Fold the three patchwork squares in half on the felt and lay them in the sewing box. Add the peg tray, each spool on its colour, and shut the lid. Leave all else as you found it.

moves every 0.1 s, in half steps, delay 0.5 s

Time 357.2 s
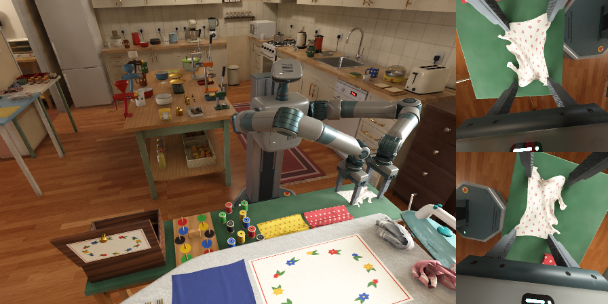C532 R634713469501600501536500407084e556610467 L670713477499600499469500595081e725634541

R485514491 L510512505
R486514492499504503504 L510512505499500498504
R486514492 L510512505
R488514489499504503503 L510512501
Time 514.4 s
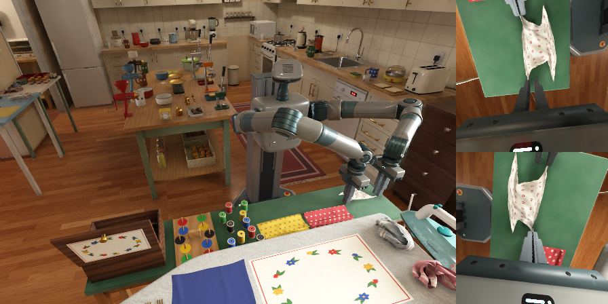C532 R632713461500600500528500404002e554609466 L674711472498600499472500596027e725634541

L523468518502458518500e518498548
L523472518502458518504e517502546
L523476518504462517500
L521478518504466514500
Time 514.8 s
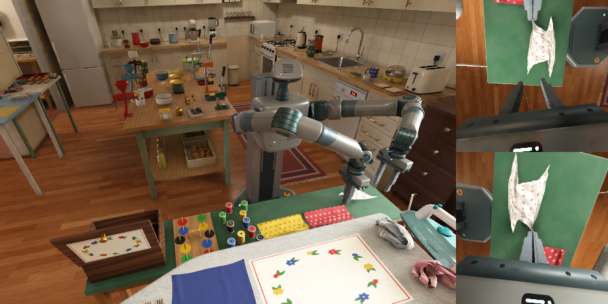C532 R632713461500600499528499404002e554609466 L677702474490600497455498589047e728632548

L516482514503474512500
L511488510503482508500
L504492507500490504500
L500496504501496502503
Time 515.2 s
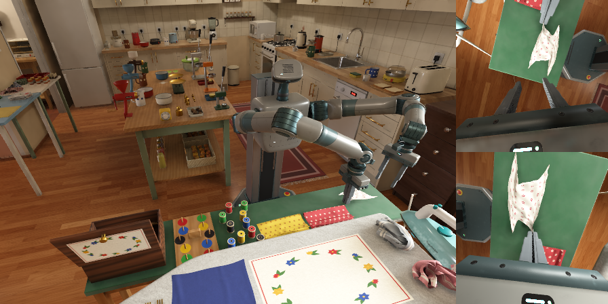C532 R632713461500600500528500404002e554609466 L681697476482598495436492577058e731632556

hold
hold
hold
hold
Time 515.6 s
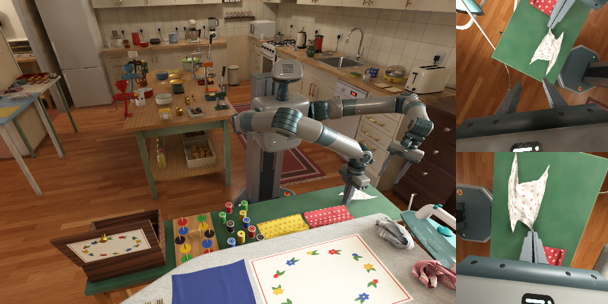C532 R632713461500600499528499404002e554610466 L684694478475597493425486565058e733633562

R498494501 L499496503499496503500
R499488503 L502496506500490507507
R502480503 L506494510502482515500
R503474505 L510492515504476521509
R504468507 L512490519505470527500
R507464507 L513490520507466529506
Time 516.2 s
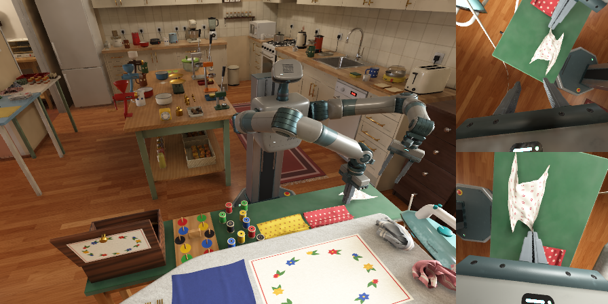C532 R632713461500600499528499404002e554609466 L684694479474596493424485564061e733633563

R509464506 L513490520508466531500
R509466506 L512490519508466531505
R513468506 L512490519509468532500
R519470507 L511492517509470532505
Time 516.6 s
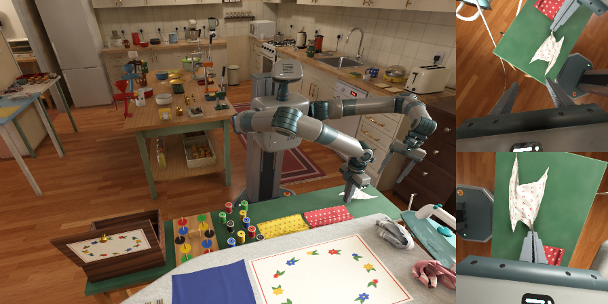C532 R633710461500600499528499404002e554608467 L685693480469595492421479557074e734635566

R525470510 L509494518511472536500
R531472511 L511496517512472537505e505518535
R536472512 L511496517513474539500
R539472513 L511496517513474539503
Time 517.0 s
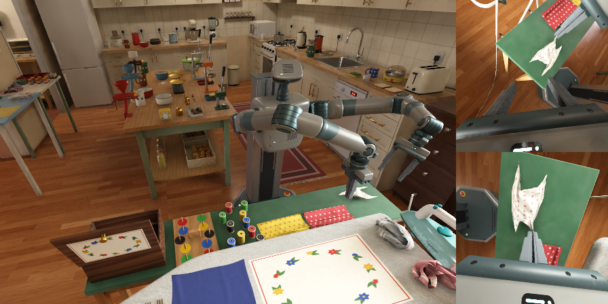C532 R634705462500600499528499404002e554606468 L688692483455588488416463540085e737639574

R537474514 L509494514511476536500
R534478512 L508496512510478531500
R525484510 L504496510509484525500
R518486505 L503496508506490517500
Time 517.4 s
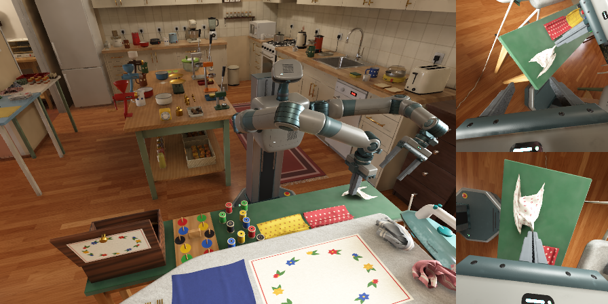C532 R638700463500600499528500404002e557605470 L690691486441579484420445524095e738643581

R510492505 L500496504504494510500
hold
hold
R498498501
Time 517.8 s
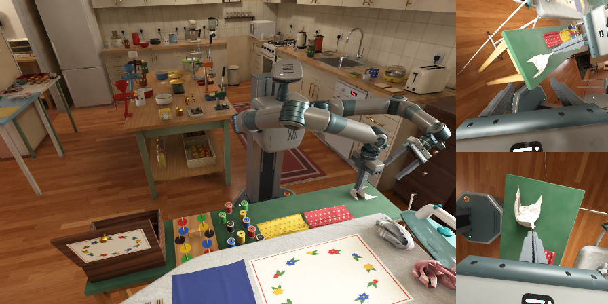C532 R645696465500600500528500404002e562605473 L692691488428566480431428509098e739647587

hold
hold
R507500503
R518502505e521508508
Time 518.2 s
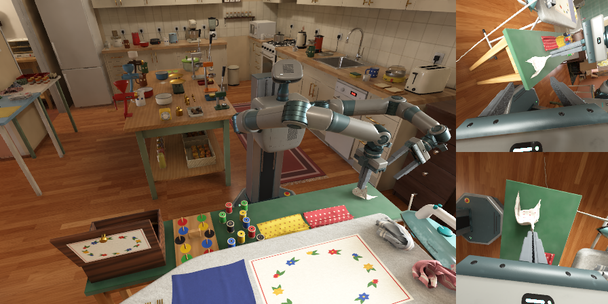C532 R647695466500600499528500404002e564605474 L692691489424561478437423504098e739648589

R536504508501500497500e535516511
R549508509500500496500e544522513
R554512511501500494500e549530514
R556514510500500493500
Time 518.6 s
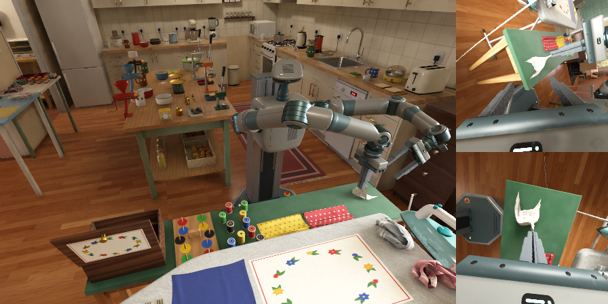C532 R647695466500600500528500404002e565605474 L692691489424561478437423504098e739648589

R550516508
R546520506500500493500
R542526506500500493500
R539528506502500492500
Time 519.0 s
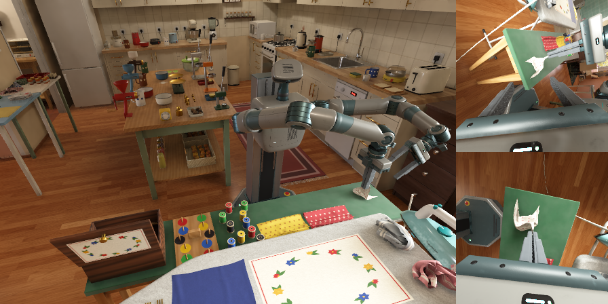C532 R653696467501600500528500404002e569607475 L692691489424561478437423504098e739648589

R534530505
R528530503503500493500
R524530504501500494500
R519530504501500494500
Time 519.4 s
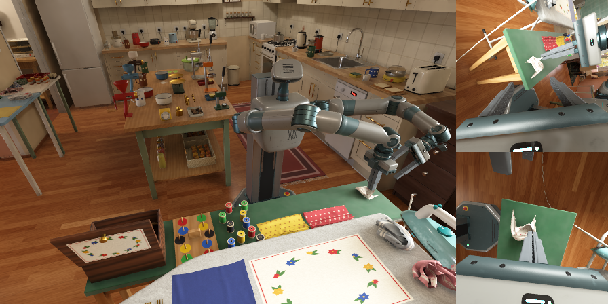C532 R662699468504600501528499404002e575611477 L692691489424561478437423504098e739648589

R514528503501500494500
R511526502501500494500
R508520502501500494500
R506514501
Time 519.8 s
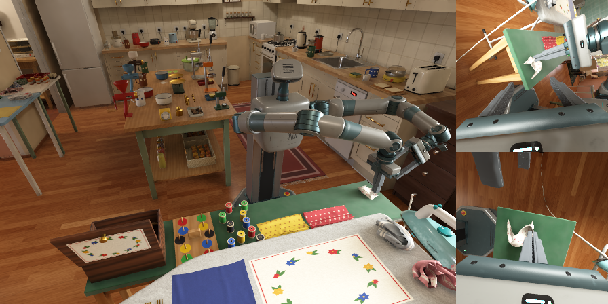C532 R668705469508600502528500404002e579617478 L692691489424561478437423504098e739648589

hold
hold
R498500501
hold
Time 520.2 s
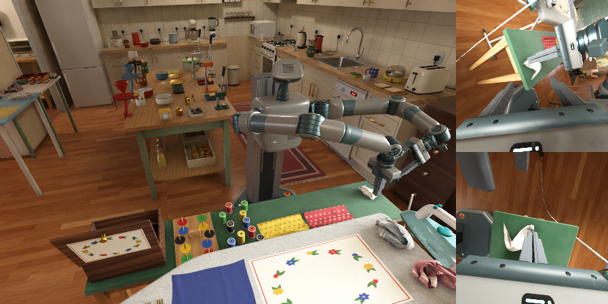C532 R671710469510599503528500404002e581621477 L692691489424561478437423504098e739648589

hold
hold
R497498502499500498510
R497498502499500498506
hold
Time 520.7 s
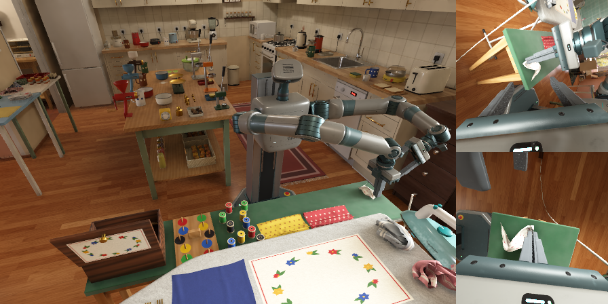C532 R672711469511599503528500404002e581622477 L692691489424561478437423504098e739648589

R498496501500500500500
R498496501500500500510
hold
hold
hold
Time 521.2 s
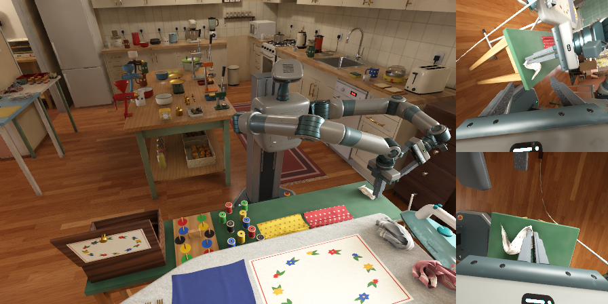C532 R672711469512599503528499404006e581622477 L692691489424561478437423504098e739648589

R496494500500500500507
R496490500
R494484502500500500507
R493478500
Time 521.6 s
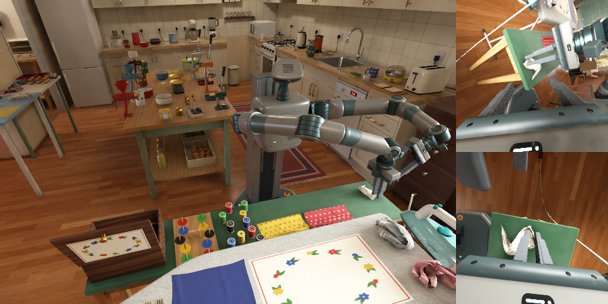C532 R672711469512599503528499404016e581622477 L692691489424561478437423504098e739648589

R487468501500500500510
R477456501
R464450504500500500510
R454448503
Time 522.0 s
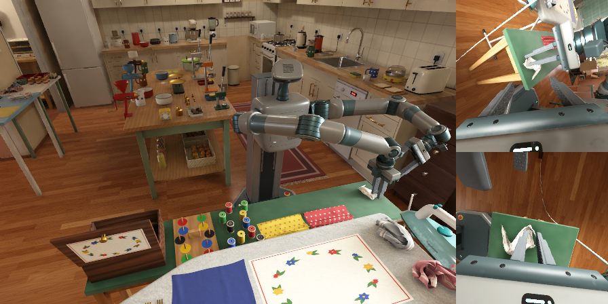C532 R671711469512599503528499404030e581622477 L692691489424561478437423504098e739648589

R446456504500500500509
R444470505e458462489
R441482504499500503508e460468490
R439488505499500506500
